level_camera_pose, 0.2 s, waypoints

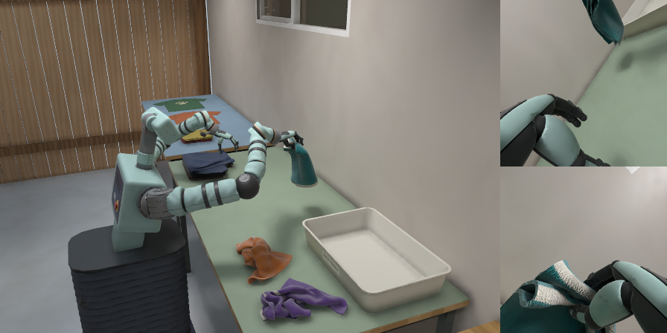R 182 610 1660, 51 84 20, 78 -55 31, 7, tips 13 32 104, 20 51 106, 3 52 106. L -126 716 1930, 14 99 1, -99 14 -2, 62, tips 13 -2 105, 18 -76 105, 3 -77 105. Base. Camera 939, -1 38 92, 100 3 0
R546652665551584520578445531007t500500500i500500500m500500500 L468679733514599501401514498062t500500500i500500500m500500500 B500500500

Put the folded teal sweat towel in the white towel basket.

R551651661552583521577444531001t504527486i497478490m501489495 Lt500501500
